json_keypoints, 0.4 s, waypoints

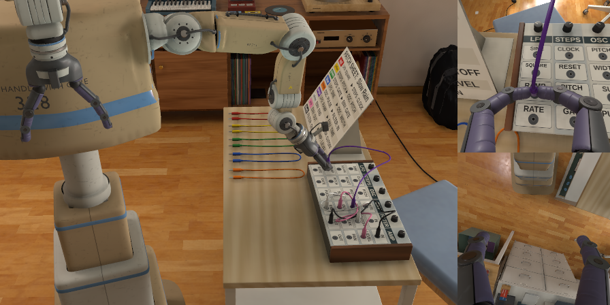R 284 10 1239, 0 0 -100, 0 100 0, 126, tips 0 -74 146, 0 74 147. L 7 723 810, 10 66 -74, 99 -17 -1, 5, tips 0 11 129, 0 -10 130. Base. Camera 1145 78 1732, -79 23 -57, 28 96 -2
{"right": {"points": [284.2, 10.7, 1359.1, 284.0, -62.6, 1239.3, 284.0, 83.5, 1239.0], "thumb": [0.0, -74.4, 146.1], "index": [0.0, 73.6, 146.7]}, "left": {"points": [-5.2, 643.2, 899.0, 19.4, 720.8, 810.0, -5.5, 725.0, 810.4], "thumb": [0.0, 11.5, 129.3], "index": [0.0, -10.4, 130.1]}, "base": [0.0, 0.0, 0.000]}

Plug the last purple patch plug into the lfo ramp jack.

{"right": {"points": [284.4, 10.9, 1359.2, 284.1, -62.5, 1239.4, 284.1, 83.6, 1239.0]}, "left": {"points": [-4.6, 643.0, 889.9, 17.5, 720.8, 800.7, -2.2, 724.1, 801.0], "thumb": [0.0, -6.0, 116.7], "index": [0.0, 16.8, 109.2]}, "base": [0.1, 0.0, 0.000]}
